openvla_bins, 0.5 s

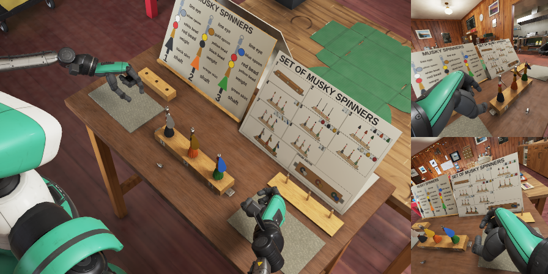R 122 154 1171, -47 -19 86, 81 -47 35, 9, tips 18 30 106, 18 64 107, 7 44 74, -10 40 66, -22 39 59. L -218 -132 1380, 50 77 39, -85 52 6, 17, tips 15 -24 124, 15 -70 125, 6 -43 74, -10 -40 66, -21 -39 60. Base. Camera 1181, 1 -60 -80

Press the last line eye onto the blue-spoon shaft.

128 128 128 128 128 128 23 128 128 128 128 128 128 128 128 128 128 128 128 128 128 128 136 105 135 67 103 98 45 128 128 128 128 128 128 128 128 128 128 128 128 128 128 128 128 128 128
